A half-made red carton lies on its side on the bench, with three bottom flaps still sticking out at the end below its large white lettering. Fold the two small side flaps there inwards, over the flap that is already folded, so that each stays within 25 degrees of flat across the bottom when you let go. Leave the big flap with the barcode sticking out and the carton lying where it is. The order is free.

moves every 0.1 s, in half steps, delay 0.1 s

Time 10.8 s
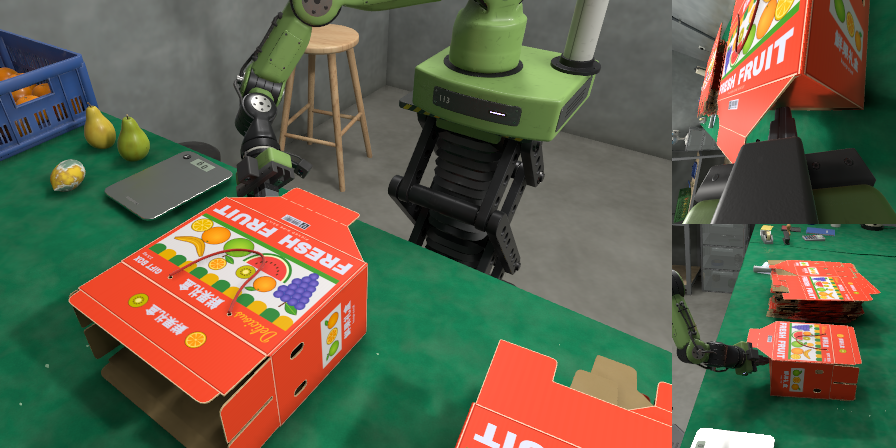C537 R472630418518543412427566518000e490560494

hold
hold
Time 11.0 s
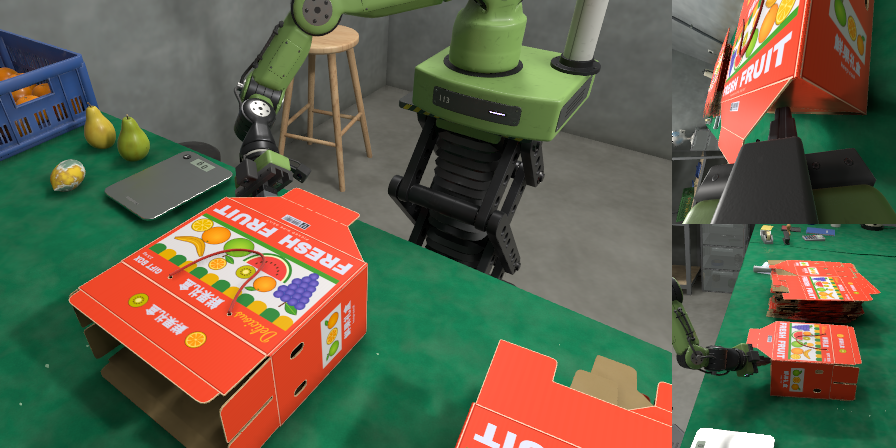C537 R472630417518540410428567516000e490563495

R497492523504500501500
R495484547508500501500
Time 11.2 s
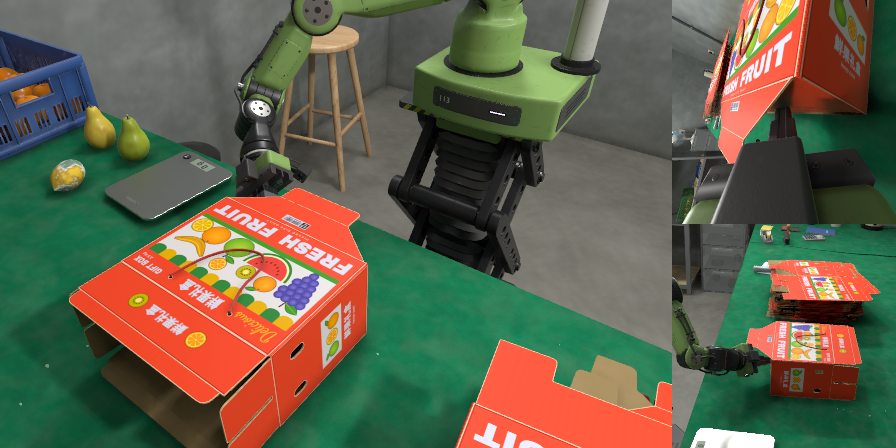C537 R472630418518541410428567516000e490562495

R494478566512500500500
R493474574514498500540
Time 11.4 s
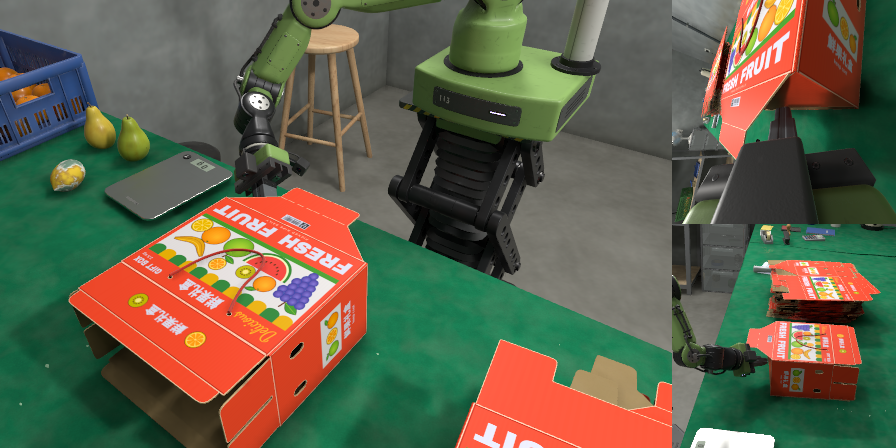C537 R471629424518544412427566519000e489556498

R492468578514498502540
R492466578514498502540
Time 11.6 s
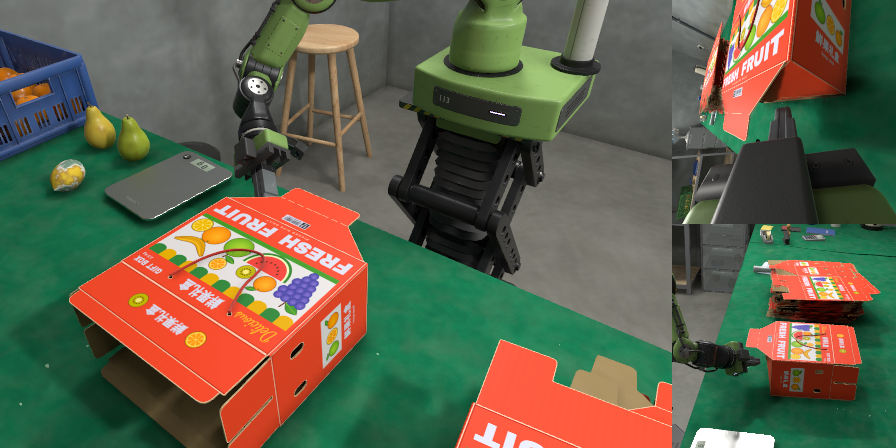C537 R470626432518549415427565522000e489549502

R491464576514500502540
R493466574515500504540e507446517
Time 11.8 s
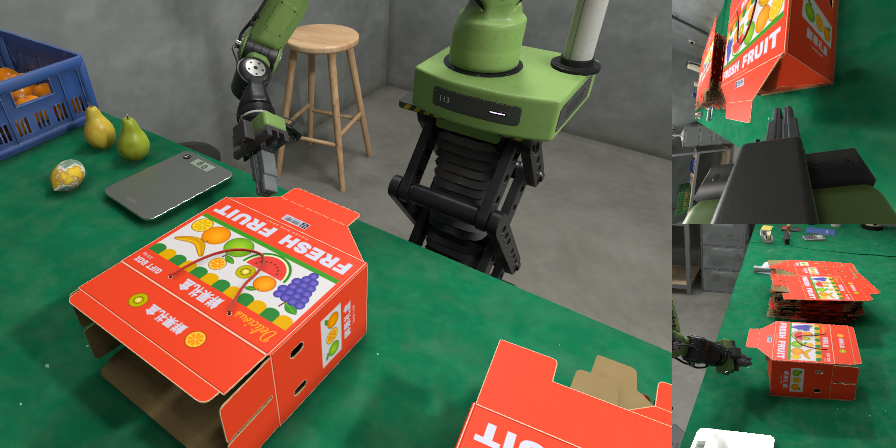C537 R469623439517553417427563525010e489546503

R495468563513498504540
R495474549510498502540
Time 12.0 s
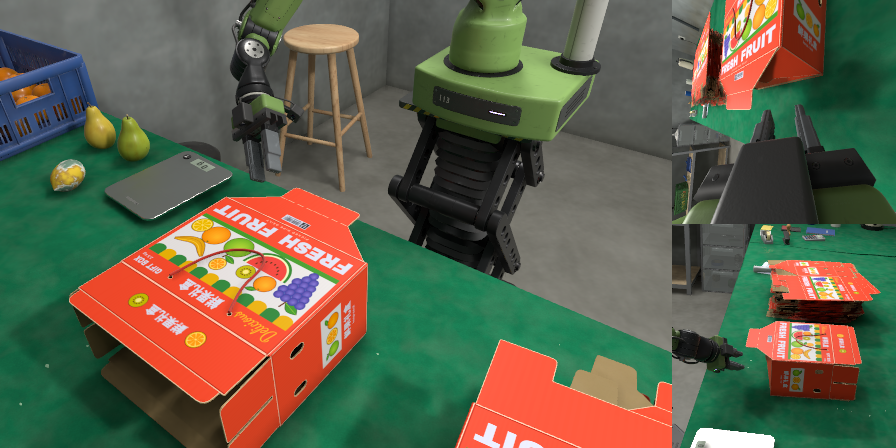C537 R468619447516557420426561528039e490540506

R498484529506500501540
hold
